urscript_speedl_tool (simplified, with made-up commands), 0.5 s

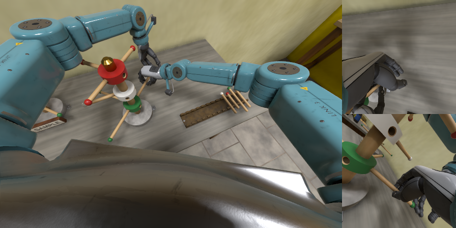R -127 456 389, -38 91 18, -85 -42 33, 8, tips 15 36 124, 22 59 125, 5 59 125. L -74 440 476, 65 71 -28, 68 -71 -20, 20, tips 15 -29 124, 21 -64 126, 5 -65 125. Base. Head 8 65. Camera 572, 0 91 42, 100 0 0

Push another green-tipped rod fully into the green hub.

right: speedl(in_tool([0.006, 0.000, 0.001, 0.00, 0.00, 0.00]), a=5)
right: rq_move(255)
right: set_thumb([0.000, 0.000, 0.000])
right: set_index([0.000, 0.000, 0.000])
right: set_middle([0.000, 0.000, 0.000])
left: speedl(in_tool([-0.021, -0.003, 0.002, 0.00, 0.00, 0.00]), a=5)
left: rq_move(203)
left: set_thumb([0.000, 0.000, 0.000])
left: set_index([0.000, 0.000, 0.000])
left: set_middle([0.000, 0.000, 0.002])
set_base([0.001, 0.000, -0.002])
set_head([0.00, 0.00])
